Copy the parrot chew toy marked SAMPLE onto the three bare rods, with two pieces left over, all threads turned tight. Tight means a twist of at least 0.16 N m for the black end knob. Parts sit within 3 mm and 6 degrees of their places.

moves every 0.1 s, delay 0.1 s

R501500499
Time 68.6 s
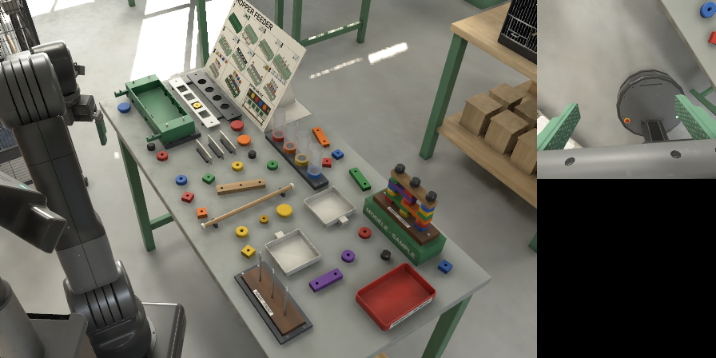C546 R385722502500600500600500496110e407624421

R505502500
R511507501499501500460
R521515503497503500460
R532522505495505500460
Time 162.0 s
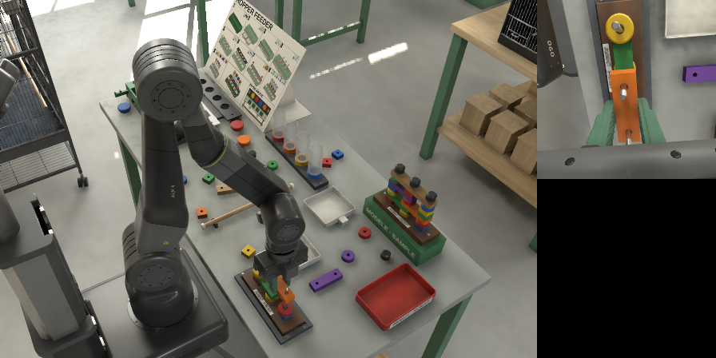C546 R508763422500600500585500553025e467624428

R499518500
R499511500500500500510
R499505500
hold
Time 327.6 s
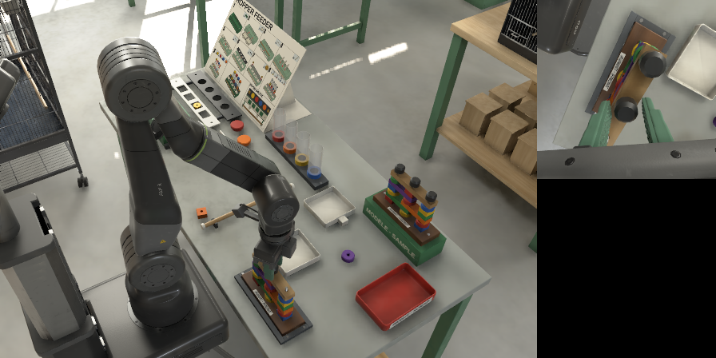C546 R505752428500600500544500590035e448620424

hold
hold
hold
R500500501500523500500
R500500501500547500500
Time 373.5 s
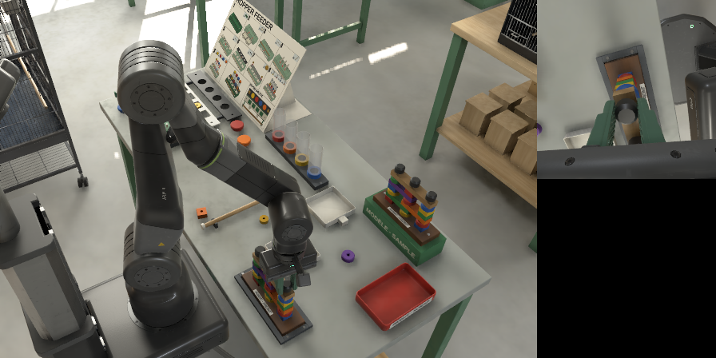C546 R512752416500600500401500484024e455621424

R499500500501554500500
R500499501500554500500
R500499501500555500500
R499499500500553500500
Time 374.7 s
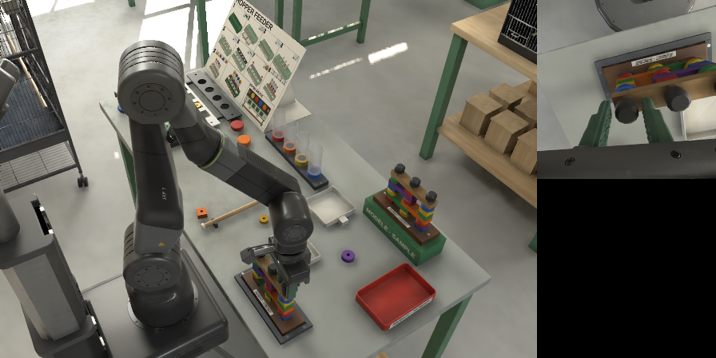C546 R512752416500600500461500592035e455621424

R499500500500477500500
R500500501500456500500
R500500501500447500500
R500500500500446500500
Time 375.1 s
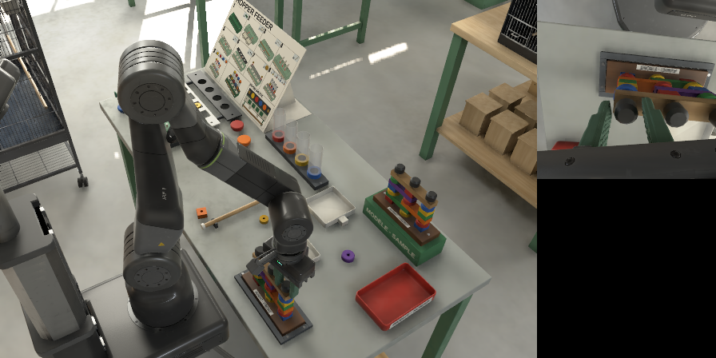C546 R512752416500600500418500557035e455621424

R499500500500446500500
R499500500500446500500
R500499500500446500500
R500499500500445500500
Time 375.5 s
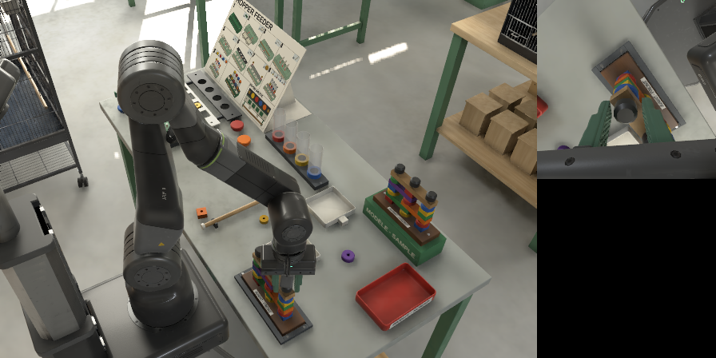C546 R512752416500600500401500489035e455621424

R499500500500445500500
R499500500500446500500
R500500500500446500500
R500500501500446500500
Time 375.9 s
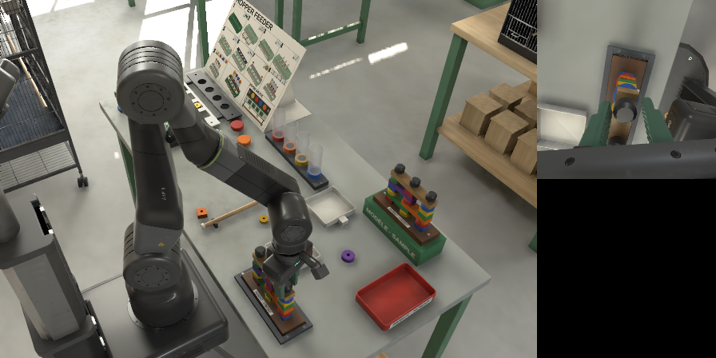C546 R512752416501600500451500413035e455621424

R500500501500446500500
R500499500500445500500
R500499500499445500500
R499500500499446500500
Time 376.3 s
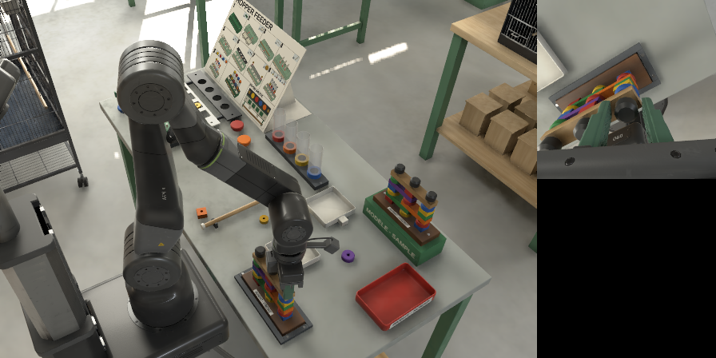C546 R512752416500600500532500405035e455621424

R499500500500446500500
R500500500500446500500
R500500500500446500500
R500500501500445500500
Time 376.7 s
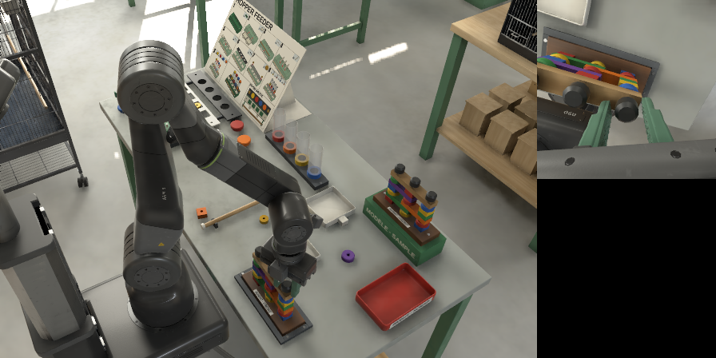C546 R512752416500600500587500450035e455621424

R500499500500445500500
R499499500500446500500
R499500500500446500500
R500500500500447499500
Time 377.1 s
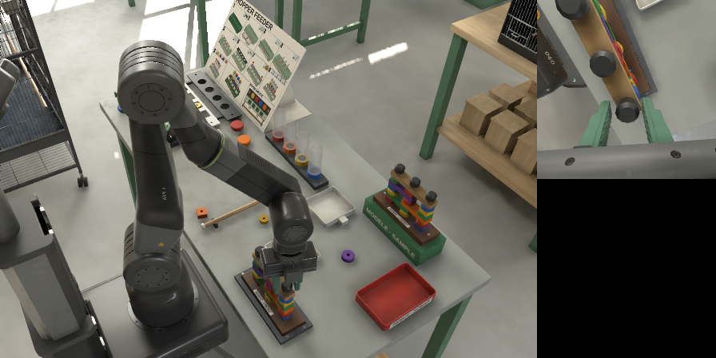C546 R512752416500600500591500541035e455621424

R500500500500456499500
R499500500500469500500
R500500501500483500500
hold
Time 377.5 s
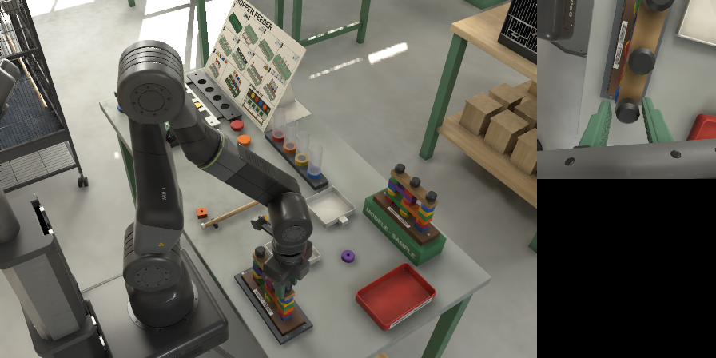C546 R512752416500600500562500579035e455621424

hold
R499499500500500500465
hold
hold
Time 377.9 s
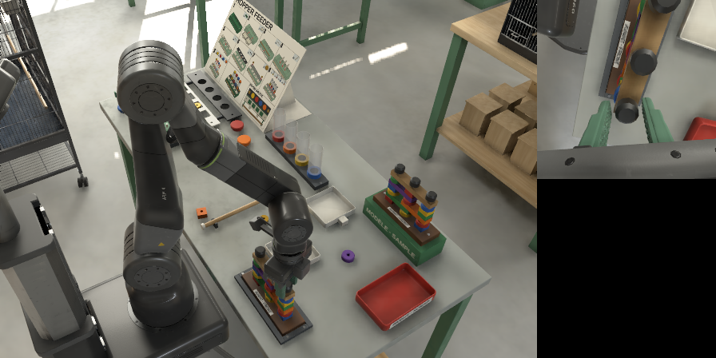C546 R512752416500600500560500580035e454621424

hold
hold
hold
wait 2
R500500500500524500500
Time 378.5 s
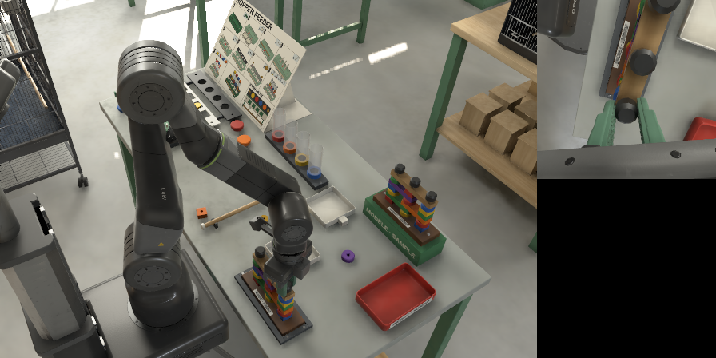C546 R512752416500600500560500580024e455621424

R500500500500547500500
R500500500500554500500
R500500500500554500500
R499500500500554500500
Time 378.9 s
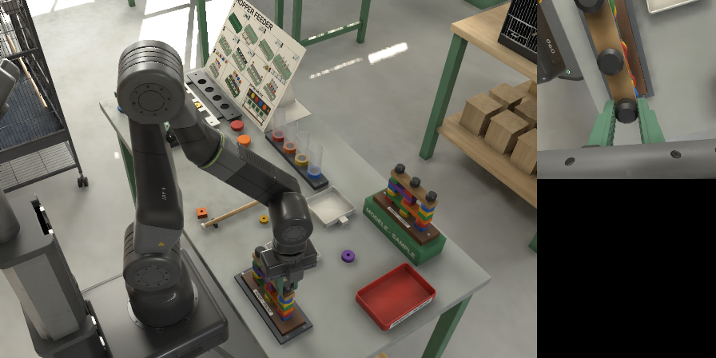C546 R512752416500600500599500516024e455621424

R499500500500554500500
R499500500500555500500
R500500500500555500500
R499500500500554501500
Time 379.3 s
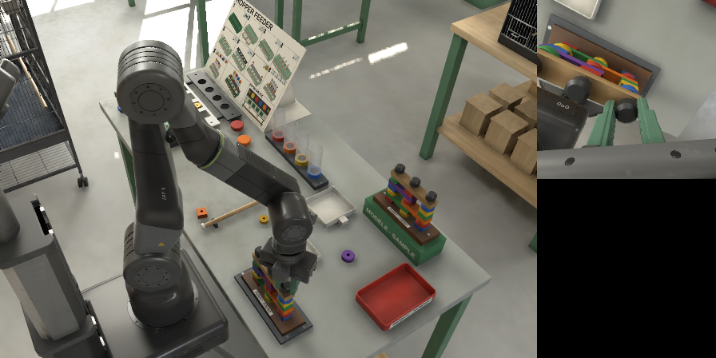C546 R512752416500600500584500445024e454621424

R499500500500554500500
R499500500500555500500
R499501500500555500500
R499501500500554500500
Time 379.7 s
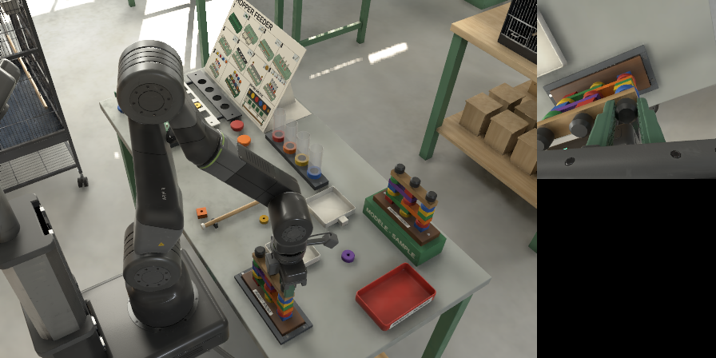C546 R512752416500600500505500400024e455621424

R499501501500554500500
R499501501500554500500
R499501501500555500500
R499501501500555500500
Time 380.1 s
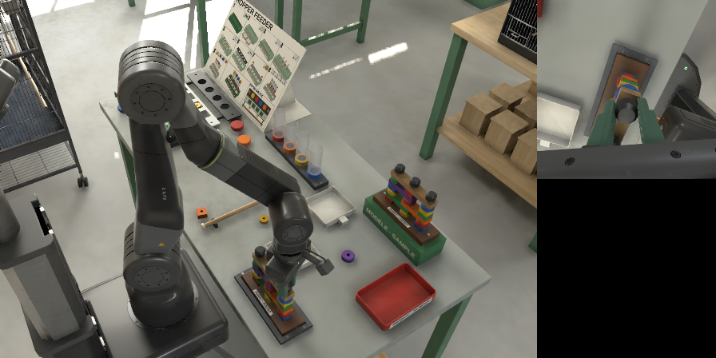C546 R512752416500600500438500422024e455621424

R499501501500554500500
R499501501500554500500
R499501501500555500500
R500501501500555500500
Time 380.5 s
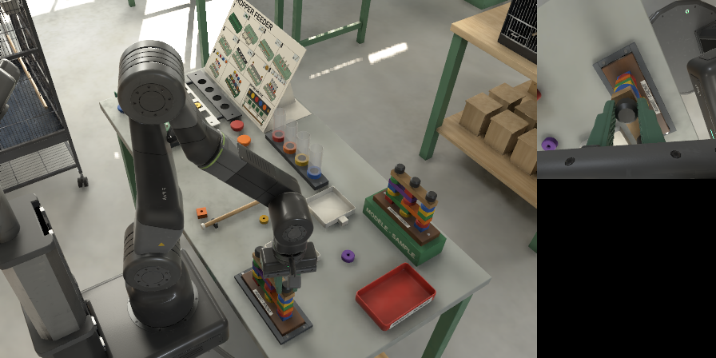C546 R512752416500600500400500505024e455621424

R500501501500554500500
R500501501500554500500
R500501501500553500500
R500501501500544500500
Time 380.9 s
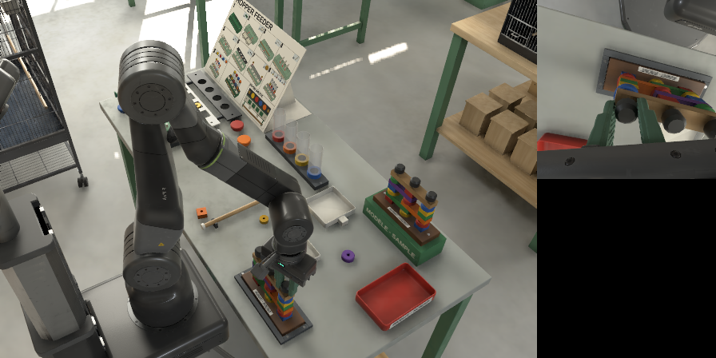C546 R512752416500600500436500576024e455621424

R500501501500532500511
R500501501500517500500
hold
hold
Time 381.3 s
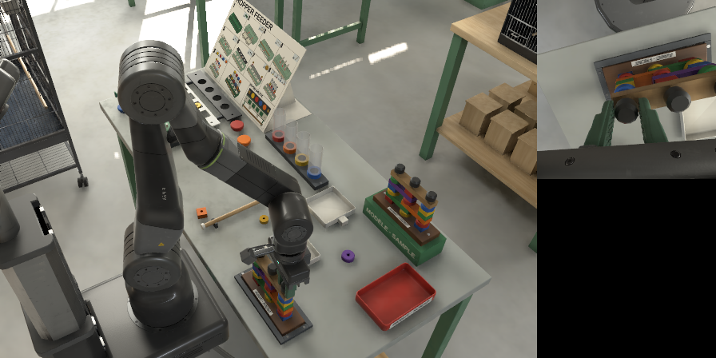C546 R512752416500600500461500592035e455621424

R500500500500496500500
R500499500500477500500
R500499500500456499500
R500500500500447499500
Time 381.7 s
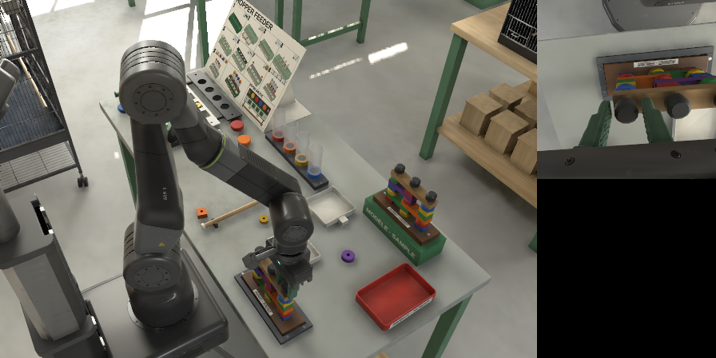C546 R512752416500600500432500573035e455621424

R499500500500446500500
R499500500500446501500
R500500500500446500500
R500500501500445500500
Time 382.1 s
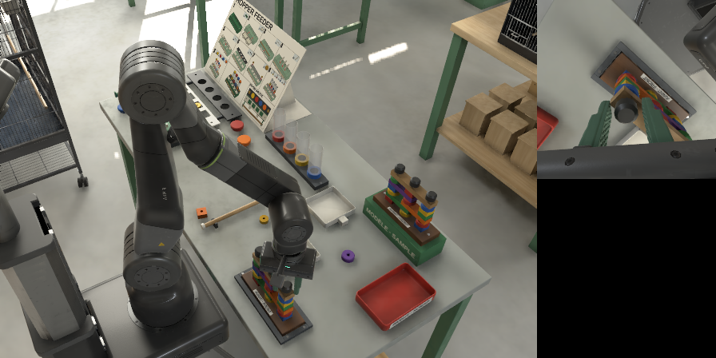C546 R512752416500600500400500510035e455621424

R499499501500445500500
R500499500500446500500
R500500500500446500500
R500500500500445500500
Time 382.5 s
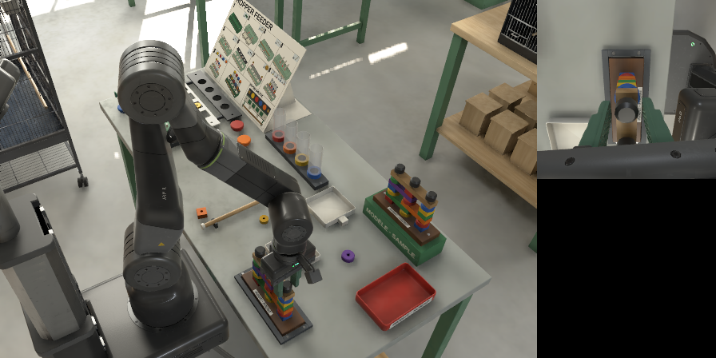C546 R512752416500600500426500432035e455621424

R499500500500445500500
R499500500500446500500
R500500500500446500500
R500500500500446500500
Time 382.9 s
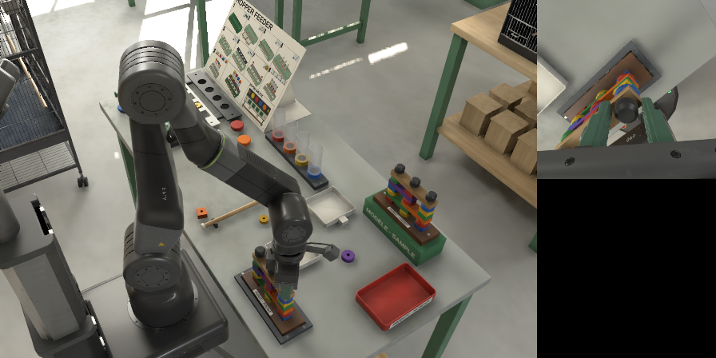C546 R512752416500600500511500401035e455621424

R500500500500446500500
R499500500500446500500
R499499500500445500500
R500499501500445500500
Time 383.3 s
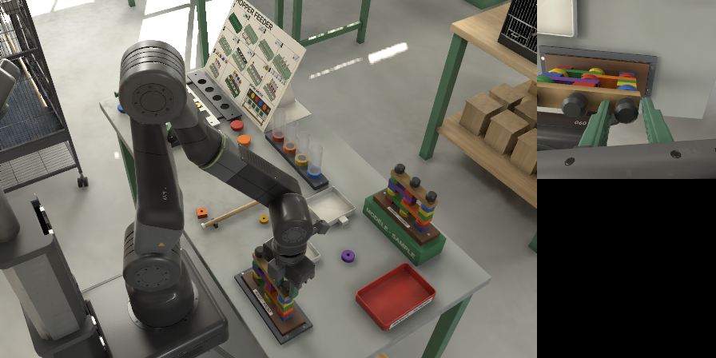C546 R512752416500600501575501433035e455621424

R500500501500446499500
R500500500500446499500
R500500500500446500500
R500500500500445500500
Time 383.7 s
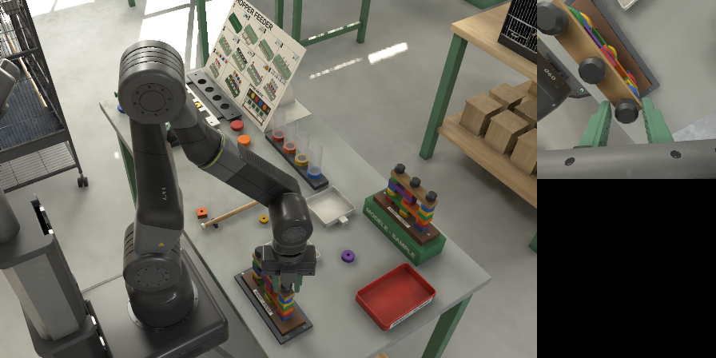C546 R512752416500600500598500521035e455621424

R499500500500447500500
R499499500500457499500
R500499500500469499500
R500500500500483500500
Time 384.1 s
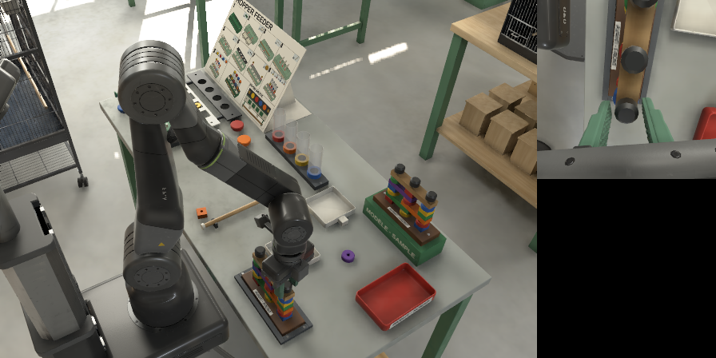C546 R512752416500600500568499573035e455621424

hold
hold
R499500501500500500465
hold
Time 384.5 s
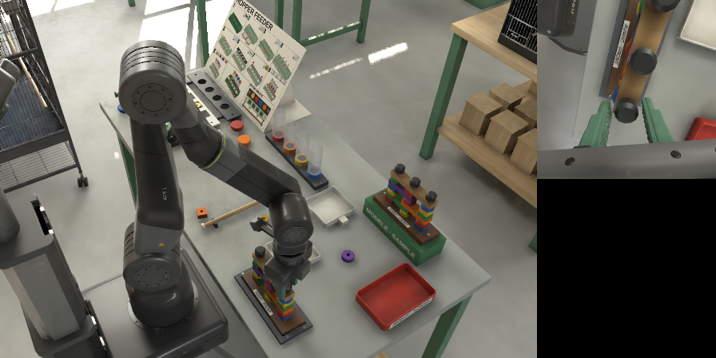C546 R512752416500600500560500580035e455621424

hold
R500499500
hold
hold
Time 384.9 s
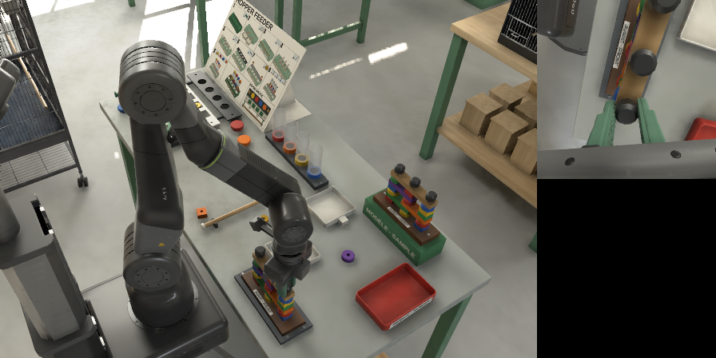C546 R512752416500600500560500580024e455621424

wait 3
R500499500500523500500
R500499500500546500500
R499499500500554500500
R499499500500555500500
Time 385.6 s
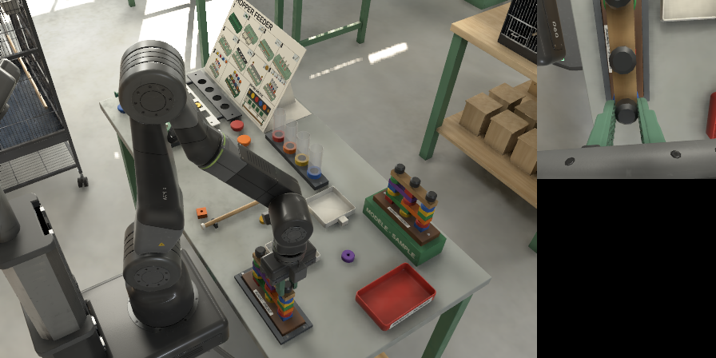C546 R512753416500600501589500546024e455621424

R500499500500555500500
R500500500500554501500
R499500500500554501500
R499500500500554500500
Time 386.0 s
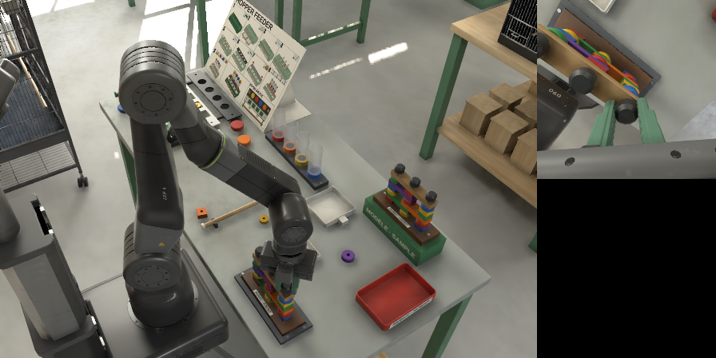C546 R512753416501600500589500455024e455621424

R499500501500555501500
R499500501500555501500
R499500500500554500500
R499500500501554500500
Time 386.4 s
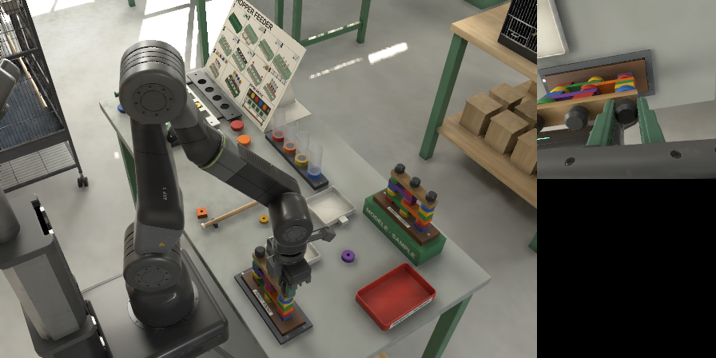C546 R512753416500600500536500407024e455621424

R499500500501555500500
R499500501500555501500
R499500501501554501500
R499500501501554500500
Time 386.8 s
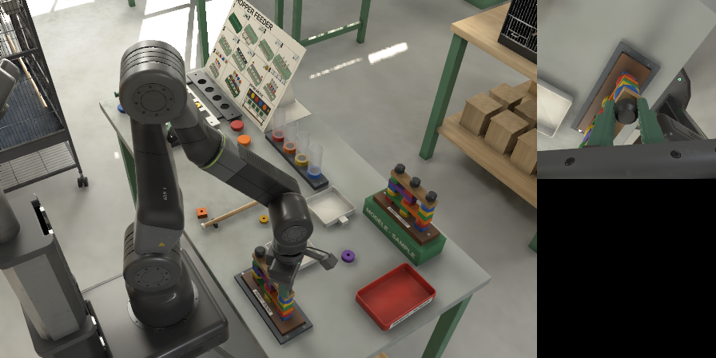C546 R512753416500600500455500411024e455621424

R499500501500555500500
R499500501500555500500
R499500501500554500500
R499500501500554500500
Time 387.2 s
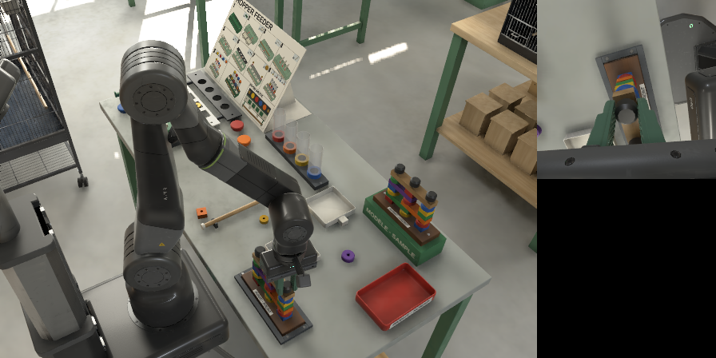C546 R512753416500600500404500474024e455621424

R499500501500555500500
R500500501500555500500
R500500501500554500500
R500500501500552499500
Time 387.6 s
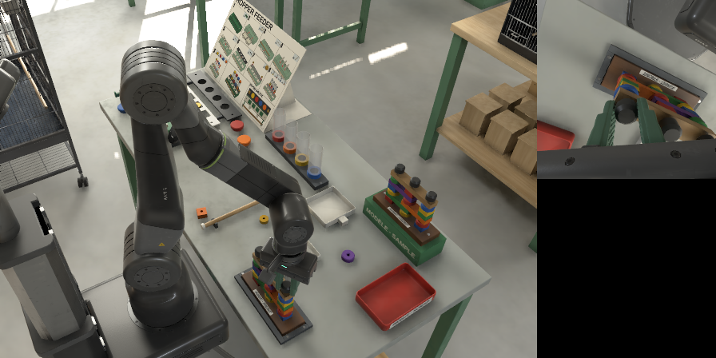C546 R512753416499600500416500554024e456621424

R500500500500544499500
R499500500500532500511
R499500500500517500500
hold
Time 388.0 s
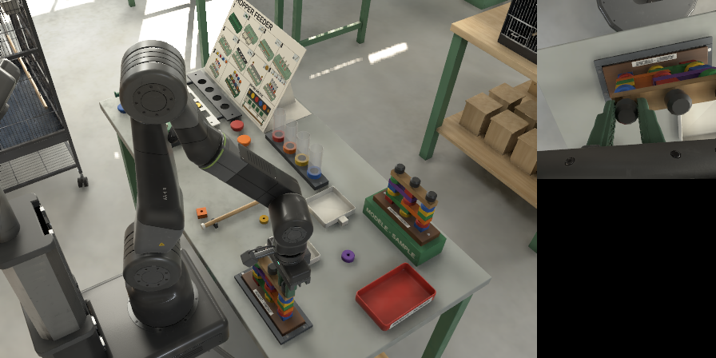C546 R512753416500600500461500592024e455621424

hold
hold
hold
R500499500500496500500
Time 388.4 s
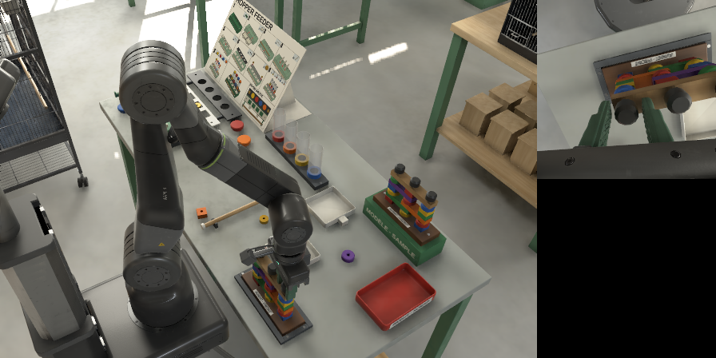C546 R512753416500600500461500592035e455621424

R500499500500477500500
R500500500500457500500
R500500501500448500500
R500500501500446500500
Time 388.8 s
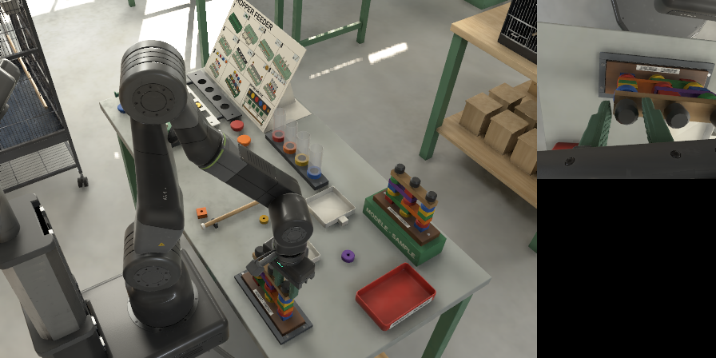C546 R512753416500600500425500566035e455621424

R500500500500445500500
R499500500500445500500
R499500500500446500500
R500499500500446500500
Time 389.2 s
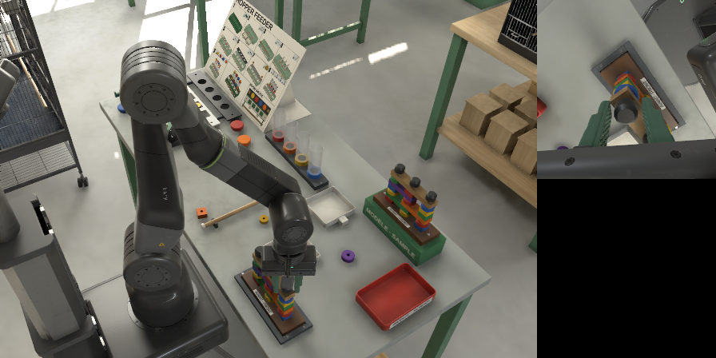C546 R512753416500600500402500478035e456621424

R500499500500445500500
R500500500500445500500
R499500500500446500500
R499500500500446500500
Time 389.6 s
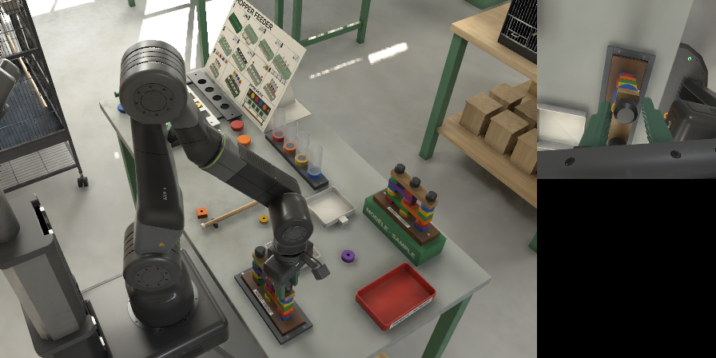C546 R512753416500600500451500413035e455621424

R500500501500446500500
R500500501500446500500
R500500500500445500500
R499500500500445500500
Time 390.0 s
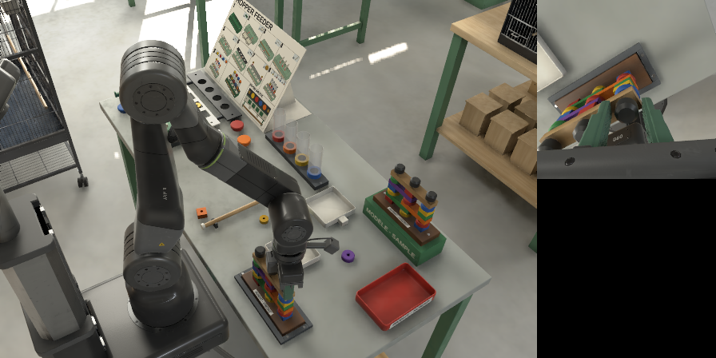C546 R512753416500600500532500405035e455621424

R500500500500446500500
R500499500500446500500
R500499500500446500500
R499500500500446500500
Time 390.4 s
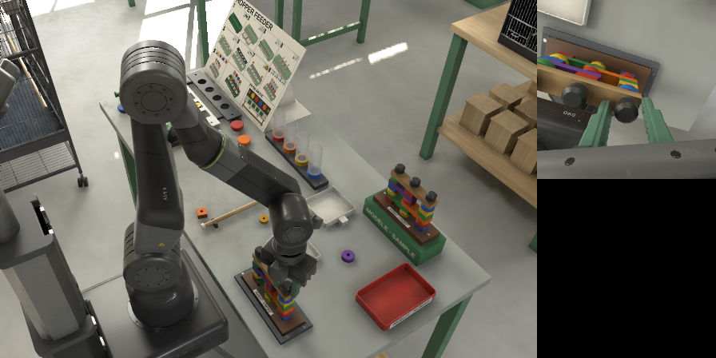C546 R512753416500600500592500460035e455621424

R499500500500445500500
R500500500500445500500
R500500501500446500500
R500500501500448499500
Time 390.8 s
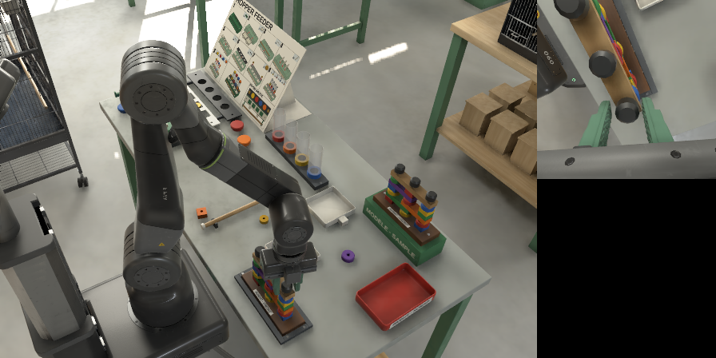C546 R512753416500600500595500531035e456621424

R499499500500457499500
R499499500500468500500
R500500500500483500500
R500500500500495500500
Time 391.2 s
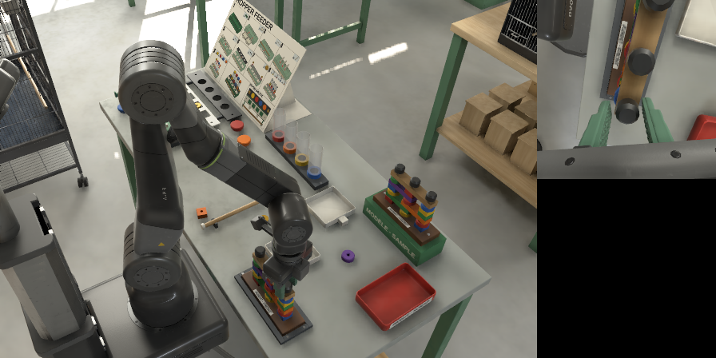C546 R512753416500600500562500579035e455621424

hold
R500500500500500500465
hold
hold
hold
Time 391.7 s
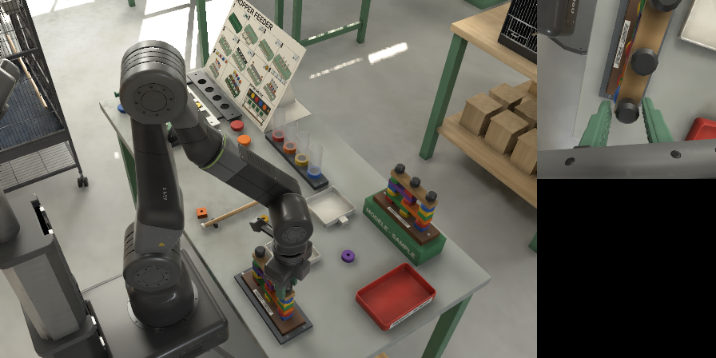C546 R512753416500600500560500580025e456621424

hold
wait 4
R499500500500522500500
R499500500500543500500
R499500501500550500500
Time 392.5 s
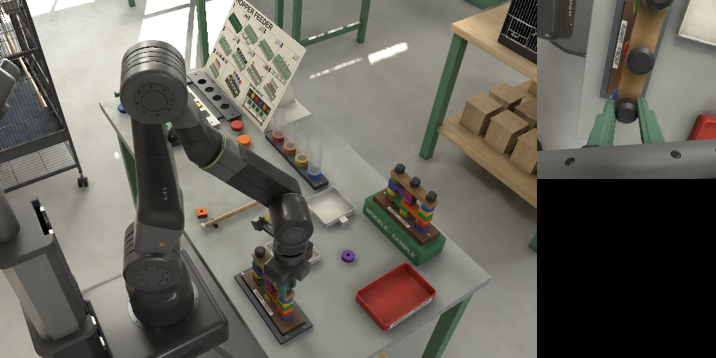C546 R512753416500600500571500571024e456621424

R499500501500551500500
R499500500500551500500
R499500500500550500500
R500500501500550500500
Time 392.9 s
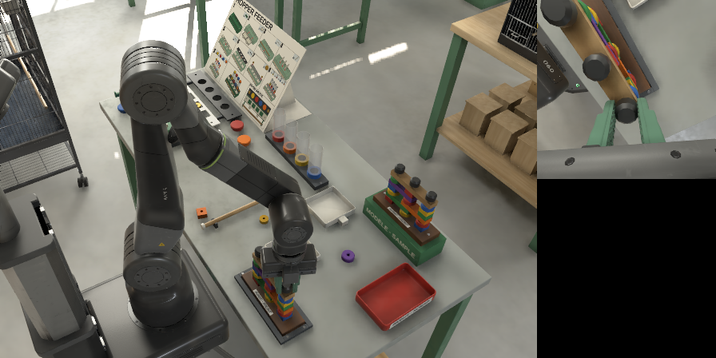C546 R512753416500600500600500501024e456621424

R500500501500551500500
R500500501500551500500
R500500500500551500500
R500500500500551500500
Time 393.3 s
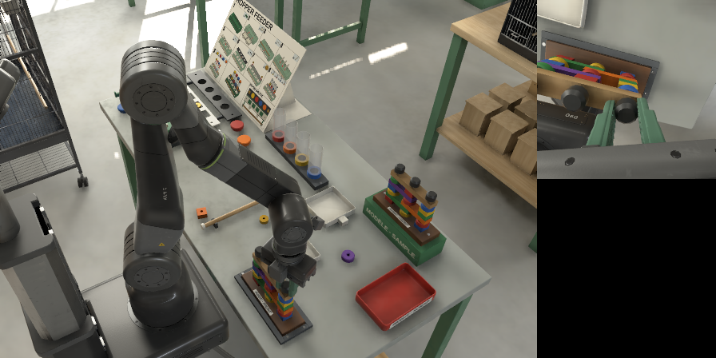C546 R512753416500600500572500431024e456621424

R500500500500551500500
R500500500500550500500
R500500500500550500500
R500500500500551500500
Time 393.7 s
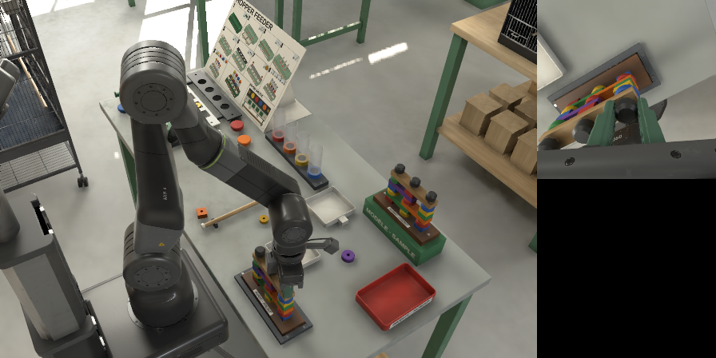C546 R512753416500600500493500400024e456621424

R500500500500551500500
R500500500500551500500
R500500500500551500500
R500500500500550500500
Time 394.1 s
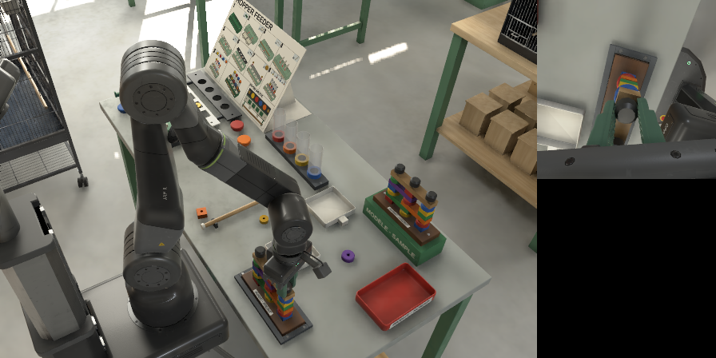C546 R512753416500600500425500434024e456621424

R499500500500549500500
R499500500500543500500
R499500500500536500500
R500500500500531500500
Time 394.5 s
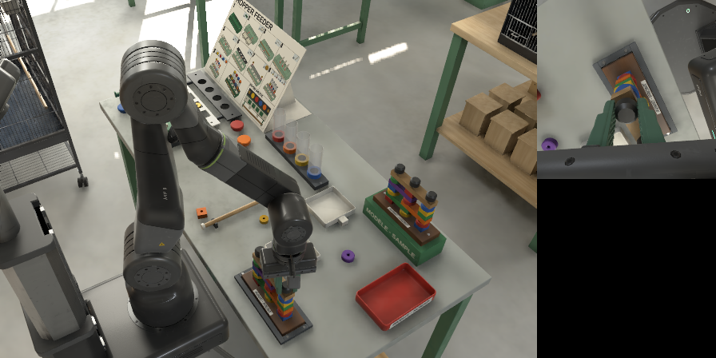C546 R512753416500600500400500491024e456621424

R500500500500527500500
R500500500500524500500
R500500500500521500500
R499500500500519500500
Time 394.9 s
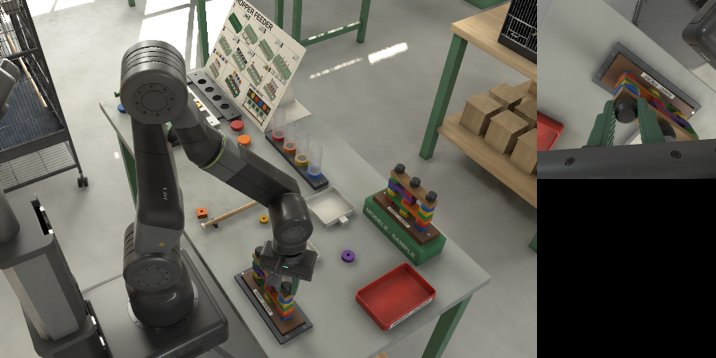C546 R512753416500600500405500533024e456621424

R499500500501517500500
R499500500501514500500
R500500500500511500500
hold
